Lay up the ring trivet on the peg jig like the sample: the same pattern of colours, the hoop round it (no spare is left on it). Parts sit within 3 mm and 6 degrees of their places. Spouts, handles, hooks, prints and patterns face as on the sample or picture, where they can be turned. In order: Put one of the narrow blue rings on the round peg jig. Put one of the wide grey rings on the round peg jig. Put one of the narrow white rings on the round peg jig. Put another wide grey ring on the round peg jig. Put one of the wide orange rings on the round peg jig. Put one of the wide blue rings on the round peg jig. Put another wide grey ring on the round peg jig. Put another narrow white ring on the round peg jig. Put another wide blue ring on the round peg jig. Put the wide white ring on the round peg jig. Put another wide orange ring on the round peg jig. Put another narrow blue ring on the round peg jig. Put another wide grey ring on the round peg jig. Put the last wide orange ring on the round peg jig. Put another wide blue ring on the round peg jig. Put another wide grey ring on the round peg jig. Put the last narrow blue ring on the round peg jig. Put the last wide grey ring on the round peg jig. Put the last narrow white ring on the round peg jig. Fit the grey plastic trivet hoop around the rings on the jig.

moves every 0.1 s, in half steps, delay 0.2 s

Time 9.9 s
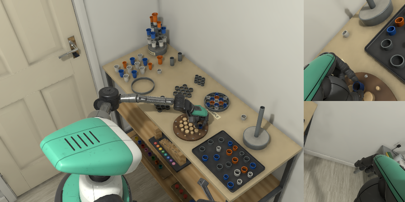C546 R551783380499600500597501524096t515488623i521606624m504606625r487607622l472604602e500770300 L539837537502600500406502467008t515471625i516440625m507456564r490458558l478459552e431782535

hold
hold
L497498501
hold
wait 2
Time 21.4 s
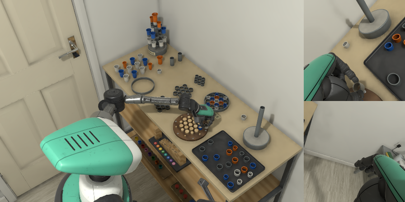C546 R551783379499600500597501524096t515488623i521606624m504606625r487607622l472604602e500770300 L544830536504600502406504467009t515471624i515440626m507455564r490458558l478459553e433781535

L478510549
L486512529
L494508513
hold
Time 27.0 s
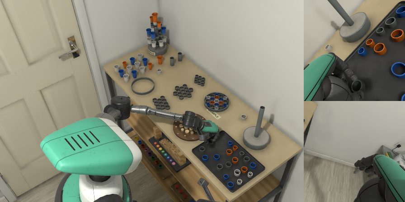C546 R551783380499600500597501524096t515488623i521606624m504606625r487607622l472604602e500770300 L550839514504600502406504466011t515472625i515435626m507456571r490460563l479460557e443792530

L466462541
L452476557m500500497r500499498l500499498
L445490562
L448500559
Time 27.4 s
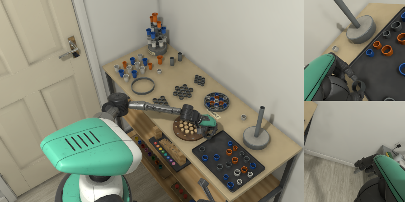C546 R551783379499600500597501524096t515488623i521606624m504606625r487607622l472604602e500770301 L545831519503600501406503466011t515472625i516436626m507456567r490460560l479460554e437785534

L457506550i501509498m500499499r499499499l500499499
L471512537
L482512522
L491510509
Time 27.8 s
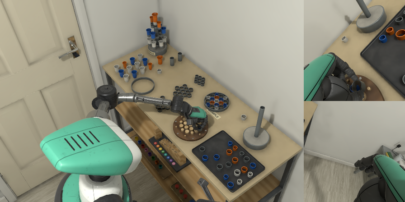C546 R551783380499600500597501524096t515488623i521606624m504606625r487607622l472604602e500770300 L535831531503600501406503467012t515472625i516436626m507456565r490459558l478459553e426777536

hold
hold
hold
L501506498
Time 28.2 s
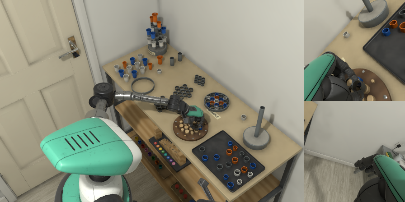C546 R551783379499600500597501524096t515488623i521606624m504606625r487607622l472604602e500770300 L534833532503600501406503467012t515472625i515436626m507455565r490459558l478459553e425776536

L501514498
L501516498
L500514500
L500510500
hold
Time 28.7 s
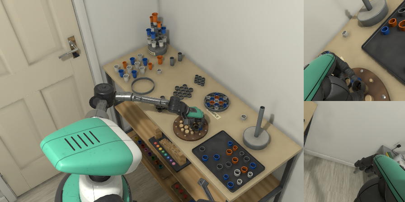C546 R551783380499600500597501524096t515488623i521606624m504606625r487607622l472604602e500770300 L534835532503600501406503467012t515472625i515436626m507455565r490459558l478459553e426777536

hold
L500500500
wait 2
L498500499t501495499i500505499
L498502499t500499500i500501500
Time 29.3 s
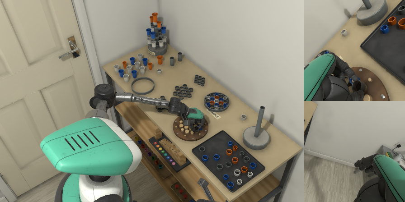C546 R551783380499600500597501524096t515488623i521606624m504606625r487607622l472604602e500770300 L534836532503600501406503467012t515472625i515436626m507455565r490459558l478459553e426778536

L500502500t500501500i500499500
Lt500502500i500499500
Lt500502500i500498500
Lt500503500i500497500
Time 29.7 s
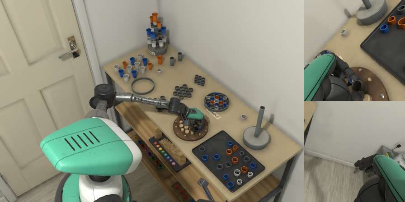C546 R551783379499600500597501524096t515488623i521606624m504606625r487607622l472604602e500770300 L534837532503600501406503467014t515474625i515434626m507455565r490459558l478459553e426778536

L500494500t500507499i500490499m500500502r500500502l500501502
L501486498i500488499m500499504l500502503
L512476488500506500500i500492499m499501507r500501506l500501502
L526474475500510500500i500499500m499501507l501502503
